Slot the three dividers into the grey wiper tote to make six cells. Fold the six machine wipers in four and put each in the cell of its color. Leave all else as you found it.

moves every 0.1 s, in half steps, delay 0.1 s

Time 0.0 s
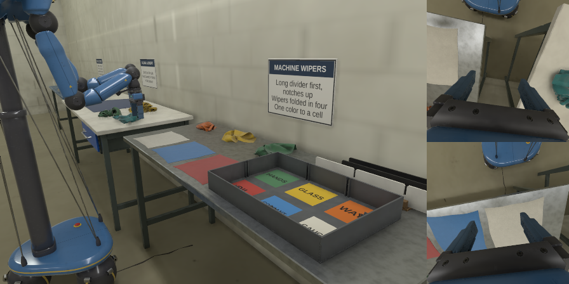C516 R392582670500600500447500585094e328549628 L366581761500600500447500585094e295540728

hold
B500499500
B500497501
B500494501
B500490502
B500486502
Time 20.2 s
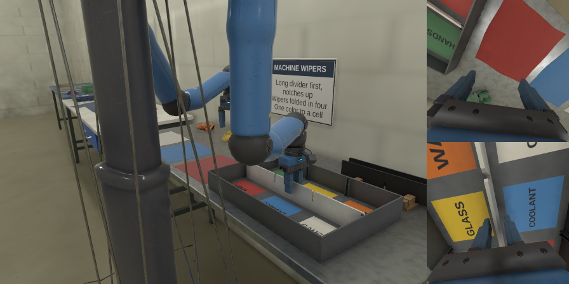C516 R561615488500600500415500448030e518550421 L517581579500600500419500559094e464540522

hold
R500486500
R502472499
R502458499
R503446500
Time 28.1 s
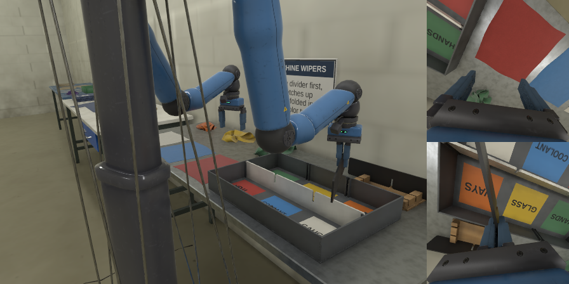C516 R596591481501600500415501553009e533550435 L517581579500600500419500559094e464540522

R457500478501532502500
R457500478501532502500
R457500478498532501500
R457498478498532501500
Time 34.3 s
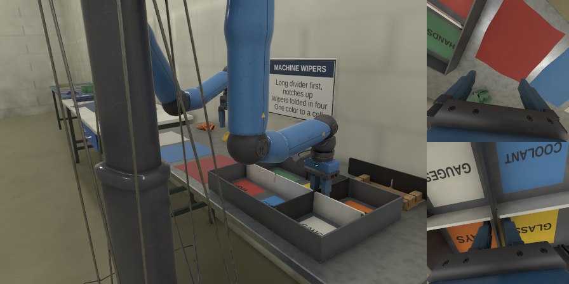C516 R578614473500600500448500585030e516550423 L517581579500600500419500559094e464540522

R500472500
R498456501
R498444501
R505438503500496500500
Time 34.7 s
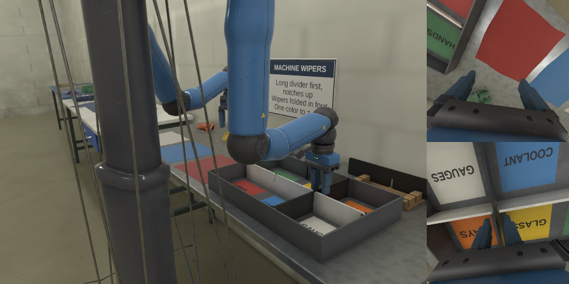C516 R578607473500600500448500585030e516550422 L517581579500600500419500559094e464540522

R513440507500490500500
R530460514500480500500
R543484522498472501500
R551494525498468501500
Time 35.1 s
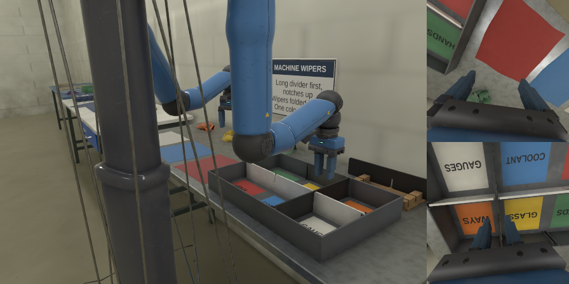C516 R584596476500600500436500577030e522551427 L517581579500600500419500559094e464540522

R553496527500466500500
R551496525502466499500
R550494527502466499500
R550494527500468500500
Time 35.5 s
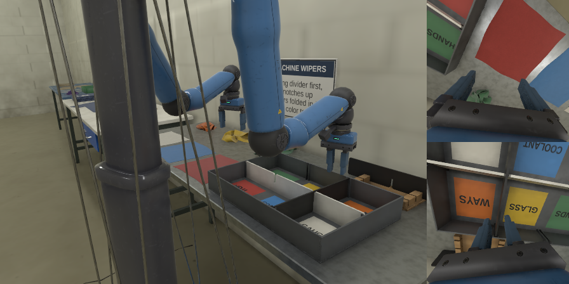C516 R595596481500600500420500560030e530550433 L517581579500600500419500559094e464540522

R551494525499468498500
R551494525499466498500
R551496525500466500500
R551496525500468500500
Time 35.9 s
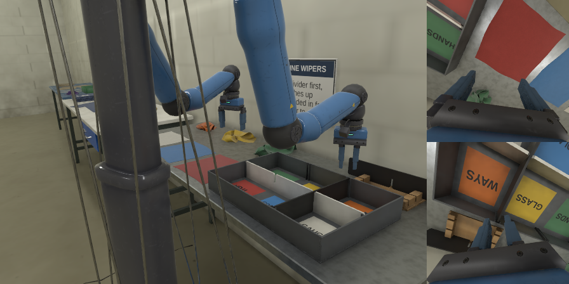C516 R607595488500600499406500535030e543547442 L517581579500600500419500559094e464540522

R550494527502468499500
R550494527502466499500
R550494524500466500500
R551494525500466500500
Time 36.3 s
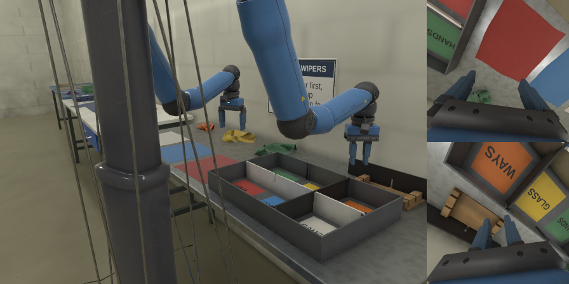C516 R619594493500600500400500510030e553542448 L517581579500600500419500559094e464540522

R550494527500466500500
R550494527500468497500
R551494525500468497500
R551494525500466500500
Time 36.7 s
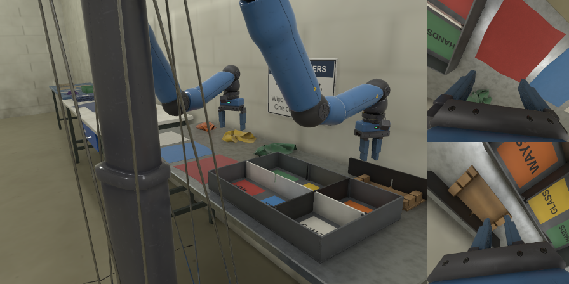C516 R630593499500600500401500484030e563536455 L517581579500600500419500559094e464540522

R550494527500466500500
R550494527500468500500
R550494524502468499500
R543494522502472499500
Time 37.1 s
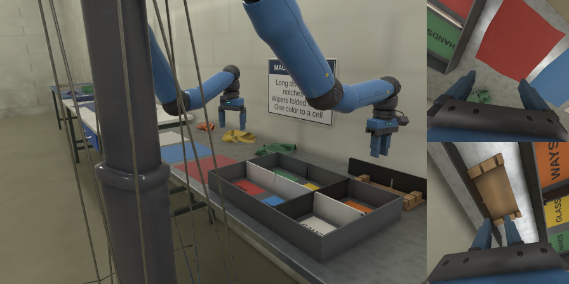C516 R641592505500600500409500459030e575525461 L517581579500600500419500559094e464540522

R535496518500476500500
R527496514500482500500
R520496509500488497500
hold
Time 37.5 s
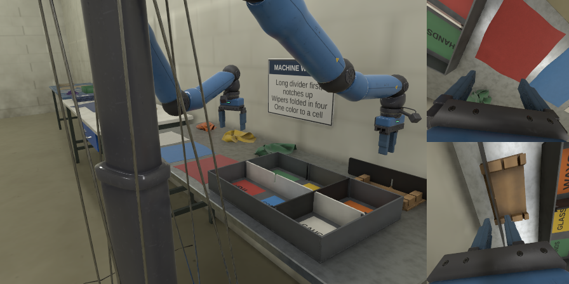C516 R648591508500600500416500446030e582516466 L517581579500600500419500559094e464540522

R501498502500498500500
hold
hold
R500502500 L500500500
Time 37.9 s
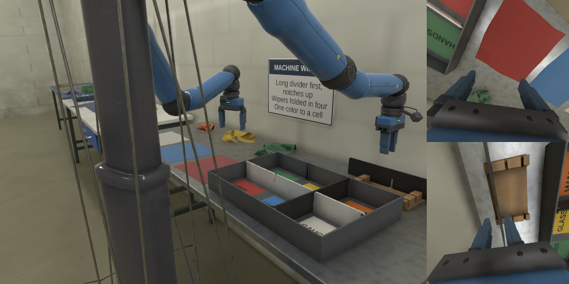C516 R648591508500600500416500445030e582515466 L517581579500600500419500559094e464540522

R500508500e500508500 L500508500e500508500
R500522500e499526498 L500522500e500524500
R499538498e499540498 L500538500e500538500
R500550500e500540500 L500548500e499544498
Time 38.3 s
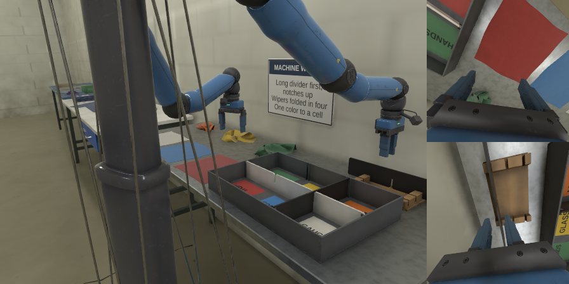C516 R648596508500600500416500446030e582520466 L517586579500600500419500559094e464545522

R500554500e504538502 L500552500e499544498
R500546500e501540502 L500548500e499542498
R500538500e500542500 L499540498e500542500
R500540500e500542500 L499540498e500542500
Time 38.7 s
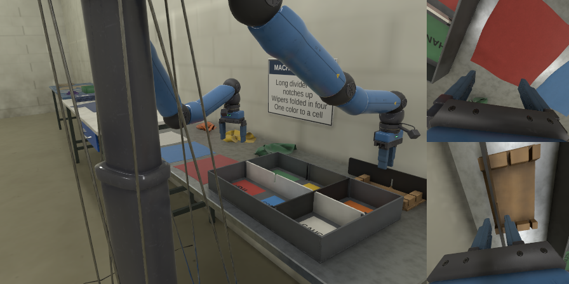C516 R648606508500600500416500446030e583526466 L517596579500600500419500559094e464552522

R500540500e499544498 L499540498e500542500
R500530500e496548498 L500530500e501540502
R500514500e495534497 L500514500e501526502
L500502500
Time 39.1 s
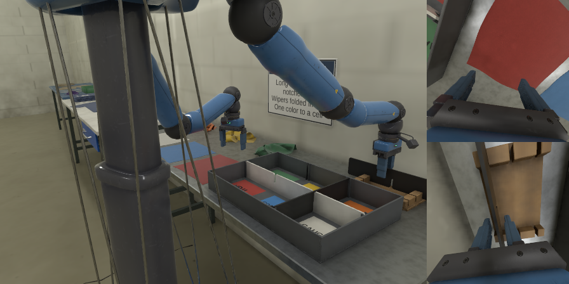C516 R648614508500600500416500446030e582538466 L517603579500600500419500559094e464562522

hold
R499500498
hold
R500500500500500500470
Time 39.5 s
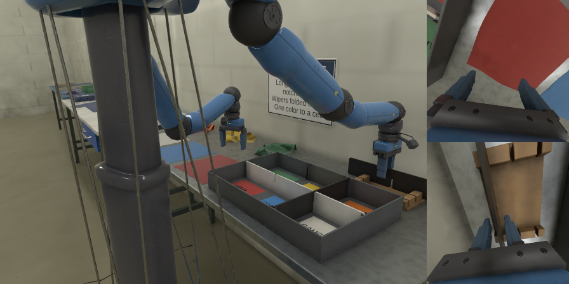C516 R648613508500600500416500446030e582537466 L517603579500600500419500559094e464562522

hold
hold
R499500498
hold
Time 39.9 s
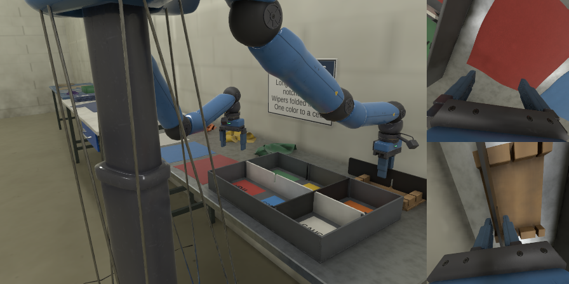C516 R648613508500600500416500446010e582537466 L517603579500600500419500559094e464562522

hold
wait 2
R500498500 L500498500
R500488500e500490500 L500488500e500488500
R500472500e500472500 L500472500e500472500
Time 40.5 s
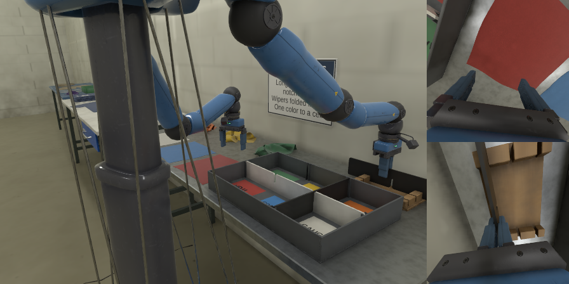C516 R648613508500600500416500446009e582537466 L517602579500600500419500559094e464561522

R500456500e499462498 L499458498e500460500
R499446498e496464498 L499450498e501458502
R499450498e496464498 L499452498e501460502
R499458498e500462500 L499458498e500460500
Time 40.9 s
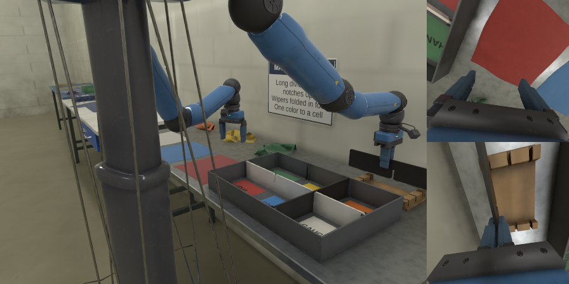C516 R648602508500600500416500446009e582529466 L517592579500600500419500559094e464553522

R500462500e500460500 L500462500e500460500
R500460500e500460500 L500462500e500460500
R500458500e500460500 L500460500e500460500
R500464500e501458502 L497466500e499460498
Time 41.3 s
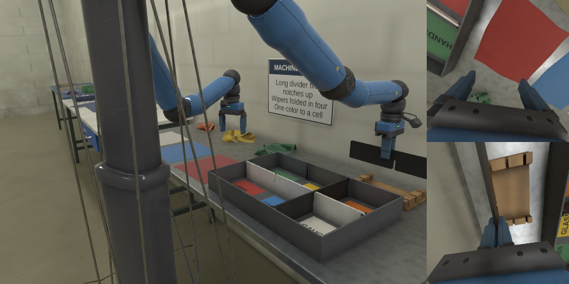C516 R648593508500600500416500446009e582520466 L517583579500600500419500559094e464544522

R500480500e503462503 L497480500e497468497
hold
hold
hold
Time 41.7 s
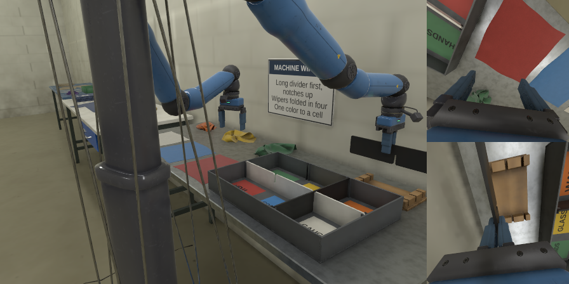C516 R648591508500600500416500446009e583515466 L516581579500600500419500559094e464540522

R500498500
hold
R494496499500502500500
R484496500500508500500
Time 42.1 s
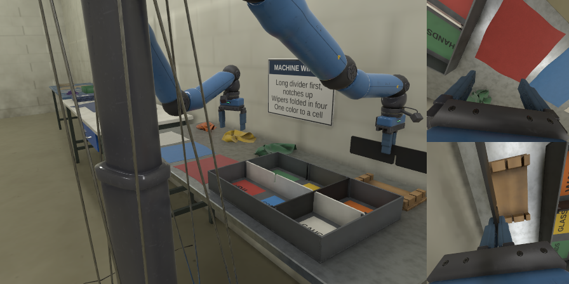C516 R648591508500600500416500446009e582516466 L517581579500600500419500559094e464540522

R472498500500514500500
R462498500500518500500
R452498501500522500500
R442498501500528500500
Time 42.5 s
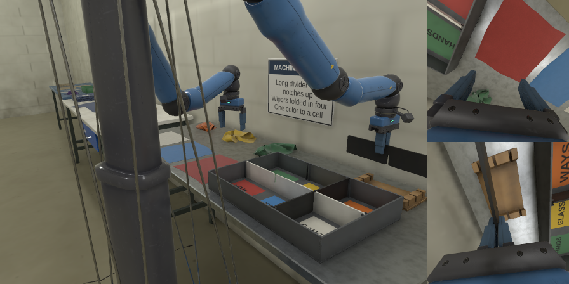C516 R641591508500600500410500456009e577522464 L517581579500600500419500559094e464540522

R434500502500532500500
R432500501500532500500
R433498500500532500500
R433498500498532501500
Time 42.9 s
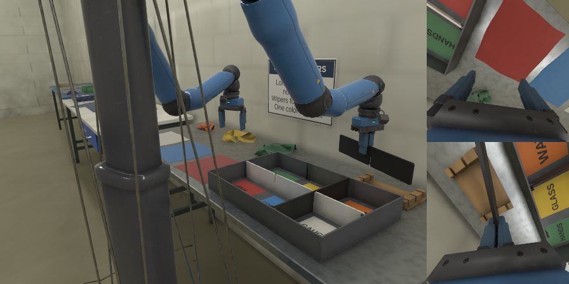C516 R627591509501600500402501479009e565533460 L517581579500600500419500559094e464540522

R433500500500532503500
R434500502501532502500
R434500502500532500500
R433498500500532500500
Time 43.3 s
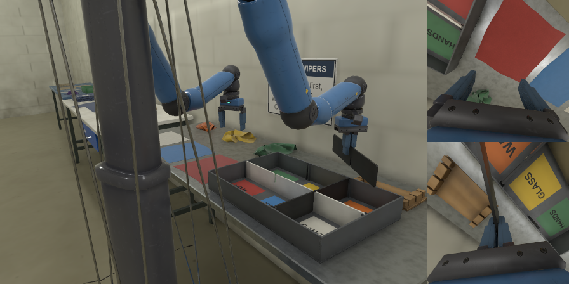C516 R611591509501600500400501507009e552541455 L517581579500600500419500559094e464540522

R433498500500534500500
R433500500498534501500
R432500501500532503500
R434498502501532502500
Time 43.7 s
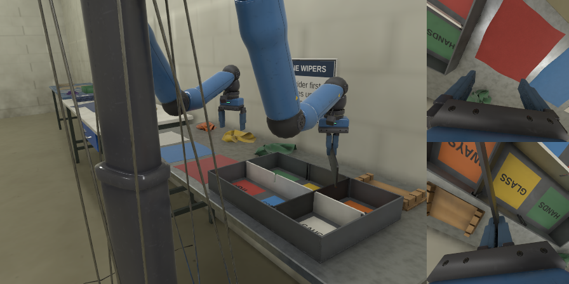C516 R596591509500600500405500532009e543545451 L517581579500600500419500559094e464540522

R434498502500532500500
R434500502500532500500
R433500500501532502500
R433500500500532503500
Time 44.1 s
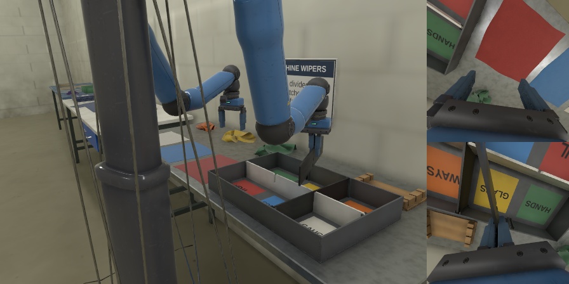C516 R581591510501600500416500555009e535548446 L517581579500600500419500559094e464540522

R433500500498532501500
R434498502500532500500
R434498502501534502500
R433500500501534502500
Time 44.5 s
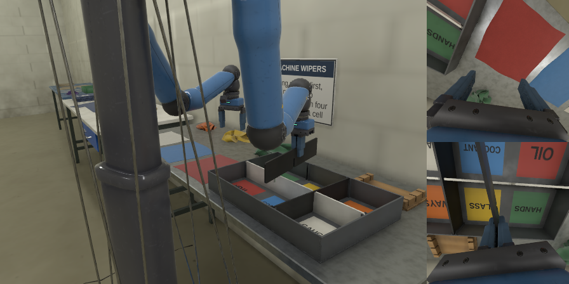C516 R566591510500600500433500574009e529549441 L517581579500600500419500559094e464540522

R440504499500528500500
R456508500498522501500
R473512501500516503500
R486516501
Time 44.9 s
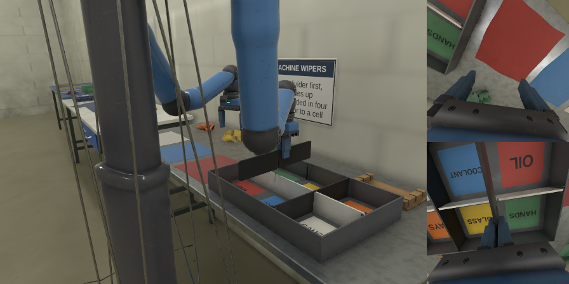C516 R556593510500600500448500585009e526550438 L516581579500600500419500559094e464540522

R494514499
hold
hold
hold
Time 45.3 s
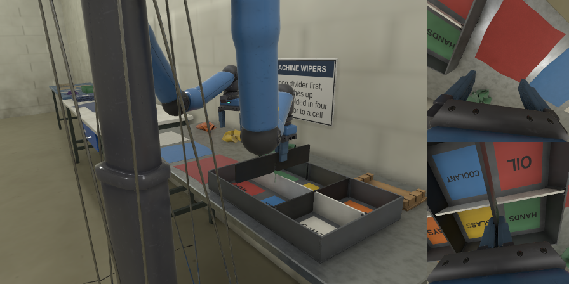C516 R555595510500600500448500585009e526550437 L517581579500600500419500559094e464540522

hold
R500500500
R501504502
R503508500
R502510499502500499500
R500510500
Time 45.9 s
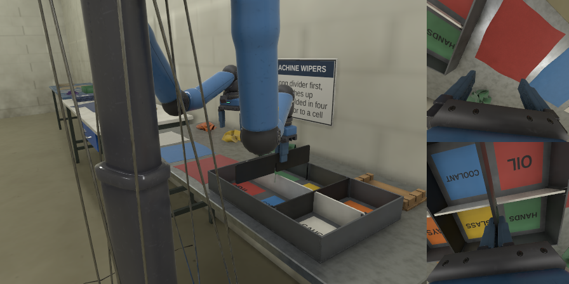C516 R556596510500600500448500585009e526550437 L517581579500600500419500559094e464540522

R500510500
R500508500
R499510498
R500512500
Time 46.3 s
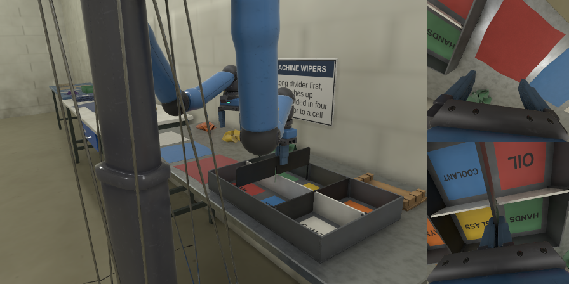C516 R556598510501600501448500585009e525550436 L516581579500600500419500559094e464540522

R500514500
R503514500
R503514500
R504514502
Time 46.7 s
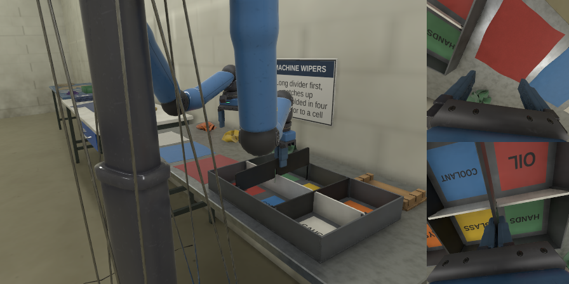C516 R555601510501600501448500585009e525550436 L516581579500600500419500559094e464540522

R504514502
R504514502
R503500500500500500500
R504500502498500501500
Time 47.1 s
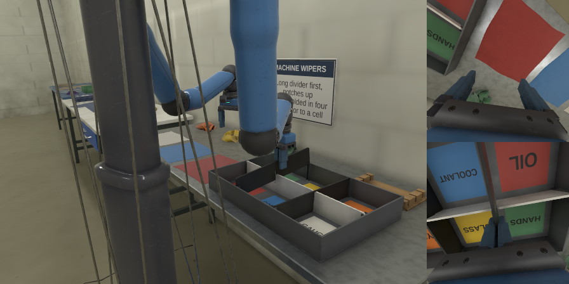C516 R555602510501600501448500585009e525550436 L516581579500600500419500559094e464540522

hold
hold
hold
hold
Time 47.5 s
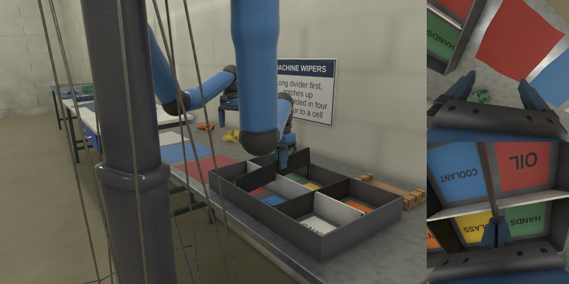C516 R556602510501600501448500585009e525550436 L516581579500600500419500559094e464540522

R504500502498500504500
R504498502497500505500
R504496502495500507500
R504494502495500507500
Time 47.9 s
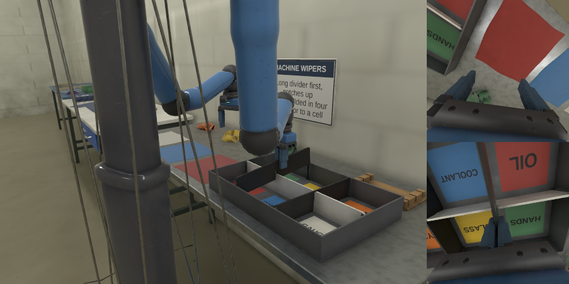C516 R556601510500600500448500585009e526550437 L516581579500600500419500559094e464540522

R504494502496500508500
R504494502496500508500
R503494500495500509500
R501494502493500508500
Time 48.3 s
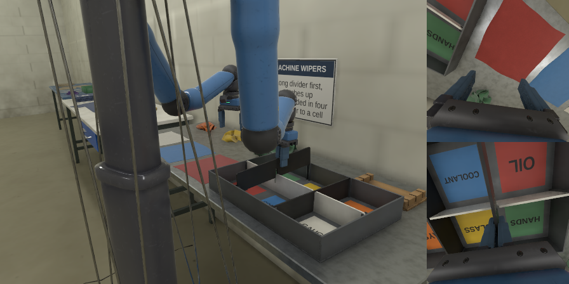C516 R556599510495600497448500585009e527550439 L516581579500600500419500559094e464540522

R501496502495500507500
R501498502497500505500
R503500500
hold
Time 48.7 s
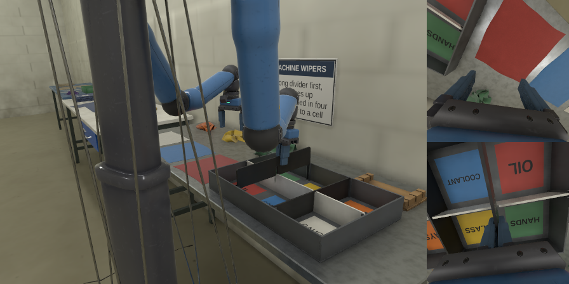C516 R556598510492600495448500585009e528549441 L516581579500600500419500559094e464540522

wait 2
R500502500
R496502498498502504500
R496504498
R500506500
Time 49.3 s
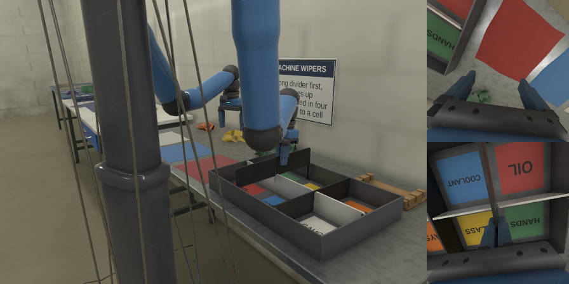C516 R555599510490599494448500586009e528549441 L517581579500600500419500559094e464540522

R500506500
R499506498
R499506498
R499506498
